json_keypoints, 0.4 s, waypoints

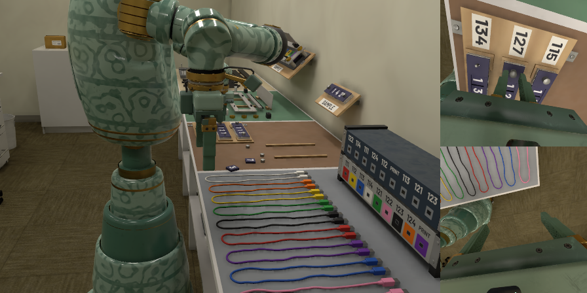R 159 -580 289, 0 0 -100, 0 -100 0, 110. L 351 445 56, 0 0 -100, 100 -1 0, 23. Base. Camera 75 -1277 557, 15 93 -34, 99 -15 3
{"right": {"points": [158.9, -579.9, 409.3, 159.5, -514.8, 289.3, 159.4, -644.8, 289.3]}, "left": {"points": [350.7, 444.8, 175.6, 372.3, 444.8, 55.6, 329.4, 445.2, 55.5]}, "base": [0.0, 0.0, 0.000]}

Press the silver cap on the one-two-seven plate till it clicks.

{"right": {"points": [158.8, -580.0, 409.3, 159.4, -514.9, 289.3, 159.3, -644.9, 289.3]}, "left": {"points": [350.7, 444.7, 172.2, 360.9, 444.7, 52.2, 340.9, 444.9, 52.2]}}
